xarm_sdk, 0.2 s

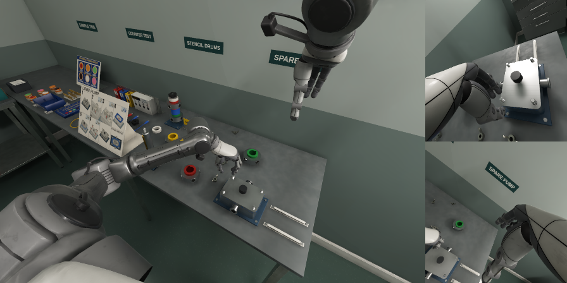R 558 74 508, 0 0 -100, 100 0 0, 104, tips 9 -10 133, 25 112 135, 7 113 135, -11 113 131. L 570 245 134, 1 -1 -100, -55 83 -1, 29, tips 15 -28 134, 26 -74 136, 7 -74 136, -11 -43 71. Base. Head 31 41. Camera 128 46 720, 64 39 -66, 52 -85 0
right.set_servo_cartesian([557.7, 74.0, 508.4, -179.9, 0.1, 90.0])
right.set_gripper_position(850)
right.move_thumb(8.8, -10.0, 133.1)
right.move_index(24.9, 112.2, 134.9)
right.move_middle(6.5, 112.7, 135.3)
right.move_ring(-11.4, 113.1, 131.3)
left.set_servo_cartesian([569.9, 244.8, 134.1, -179.2, 0.3, -146.4])
left.set_gripper_position(241)
left.move_thumb(14.9, -28.2, 134.2)
left.move_index(25.6, -74.1, 136.0)
left.move_middle(6.6, -73.7, 135.7)
left.move_ring(-10.6, -43.4, 71.2)
base.move(0.0, 0.0, 0.0)
head.move(31.5, 41.2)

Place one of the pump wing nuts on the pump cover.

right.set_servo_cartesian([557.8, 73.9, 508.4, -179.8, 0.1, 90.0])
left.set_servo_cartesian([577.2, 274.2, 126.9, -179.2, 0.2, -155.9])
left.set_gripper_position(245)
left.move_thumb(14.5, -27.7, 134.3)
left.move_index(25.5, -73.2, 135.7)
left.move_middle(6.6, -73.7, 135.8)
left.move_ring(-10.6, -43.4, 71.3)
